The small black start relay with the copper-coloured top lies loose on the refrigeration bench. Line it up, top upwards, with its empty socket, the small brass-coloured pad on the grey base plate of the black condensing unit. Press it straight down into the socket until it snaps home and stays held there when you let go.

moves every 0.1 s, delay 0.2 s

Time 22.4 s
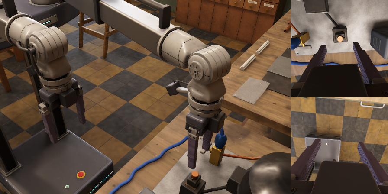C537 R451625374500600500437500422080e432562391 L532625353505600497438500422058e514562376

done
